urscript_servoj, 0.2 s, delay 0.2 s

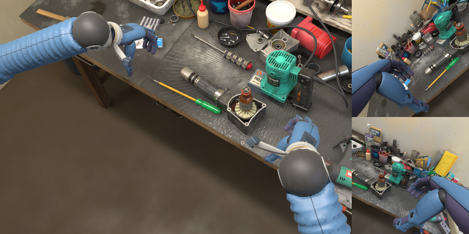R joints 106 57 -68 107 -100 79 -118, 744 -258 252, 6 35 -94, 100 -8 4, 78, tips 15 -5 142, 23 88 142, 6 89 142, -10 88 137. L joints 108 45 -69 102 73 -93 52, 769 203 241, -1 -2 -100, -100 4 1, 81, tips 15 9 144, 23 -87 142, 6 -88 142, -10 -88 137. Torso joints 240. Camera 355 -340 1109, 32 35 -88, 58 -81 -11
servoj([1.8483, 0.9924, -1.1791, 1.8759, -1.7481, 1.3767, -2.0524]) # right
rq_move(84) # right
set_thumb([0.015, -0.005, 0.142]) # right
set_index([0.023, 0.088, 0.142]) # right
set_middle([0.006, 0.089, 0.142]) # right
set_ring([-0.010, 0.088, 0.137]) # right
servoj([1.8776, 0.7787, -1.2128, 1.7779, 1.2675, -1.6172, 0.9056]) # left
rq_move(77) # left
set_thumb([0.015, 0.009, 0.144]) # left
set_index([0.023, -0.087, 0.142]) # left
set_middle([0.006, -0.088, 0.142]) # left
set_ring([-0.010, -0.088, 0.137]) # left
set_torso([0.240])

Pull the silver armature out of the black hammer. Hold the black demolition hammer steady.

servoj([1.6845, 1.0096, -1.1477, 1.8805, -1.8182, 1.0863, -1.8681]) # right
rq_move(88) # right
set_thumb([0.015, -0.006, 0.142]) # right
set_index([0.023, 0.084, 0.142]) # right
set_middle([0.006, 0.084, 0.142]) # right
set_ring([-0.010, 0.085, 0.137]) # right
servoj([1.8271, 0.6820, -1.2378, 1.6922, 1.2098, -1.5476, 0.8943]) # left
rq_move(94) # left
set_thumb([0.015, 0.004, 0.142]) # left
set_index([0.023, -0.085, 0.142]) # left
set_middle([0.006, -0.086, 0.142]) # left
set_ring([-0.010, -0.086, 0.137]) # left
set_torso([0.243])
